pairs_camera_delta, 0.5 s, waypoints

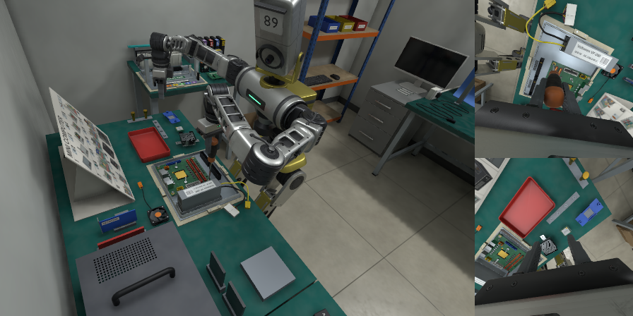R -315 -275 1123, -13 75 65, -4 -65 76, 52. L -87 -37 938, -13 76 64, -74 35 -57, 29. Base. Camera 777, 13 -75 -64

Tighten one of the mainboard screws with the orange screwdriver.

R: position x=+0 y=+0 z=+0 | L: position x=+1 y=-4 z=-3 rotation rx=+4.5 ry=-23.6 rz=-20.3 grip=-10 | base forward=+0 left=+0 turn_left=+0.0
